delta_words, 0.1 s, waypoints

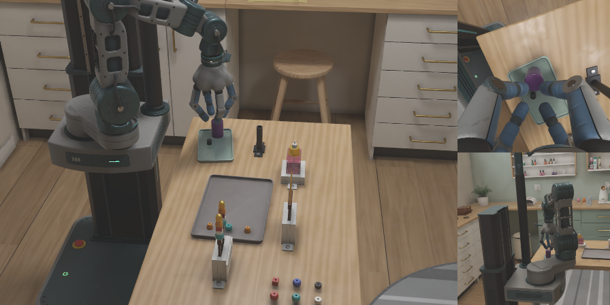R -56 907 1597, 0 100 0, 36 0 -93, 30, tips 0 -24 158, 26 0 157, 0 25 158, -25 0 158. Base. Camera 1791, -1 54 84, 100 2 0

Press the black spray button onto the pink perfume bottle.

R left 7 down 2 near 14 tipaway 0 close 7t500503499i497500500m500497500r504500499 B500500500
